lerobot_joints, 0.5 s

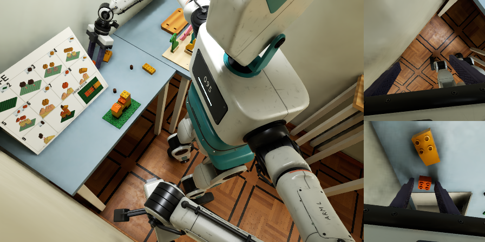R joints 68 87 -101 85 -67 36 -43, 434 -529 23, 39 19 -90, -44 90 0, 53. L joints -31 131 31 126 116 -66 52, 355 261 235, 0 0 -100, 0 -100 0, 128. Torso joints 392. Base. Camera 412 307 927, -29 -40 -87, -93 33 16
{"right_j1.pos": 68.0, "right_j2.pos": 87.0, "right_j3.pos": -101.1, "right_j4.pos": 85.2, "right_j5.pos": -67.2, "right_j6.pos": 35.6, "right_j7.pos": -43.4, "right_grip.pos": 42, "left_j1.pos": -30.5, "left_j2.pos": 130.5, "left_j3.pos": 31.3, "left_j4.pos": 126.4, "left_j5.pos": 115.6, "left_j6.pos": -65.9, "left_j7.pos": 52.5, "left_grip.pos": 100, "t1.pos": 391.7, "forward.pos": 0.0, "left.pos": 0.0, "turn_left.pos": 0.0}

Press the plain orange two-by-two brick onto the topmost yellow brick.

{"right_j1.pos": 68.0, "right_j2.pos": 87.0, "right_j3.pos": -101.1, "right_j4.pos": 85.2, "right_j5.pos": -67.3, "right_j6.pos": 35.6, "right_j7.pos": -43.4, "right_grip.pos": 16, "left_j1.pos": -30.5, "left_j2.pos": 130.5, "left_j3.pos": 31.3, "left_j4.pos": 126.4, "left_j5.pos": 115.6, "left_j6.pos": -65.9, "left_j7.pos": 52.5, "left_grip.pos": 100, "t1.pos": 391.7, "forward.pos": -0.1, "left.pos": 0.0, "turn_left.pos": 0.0}
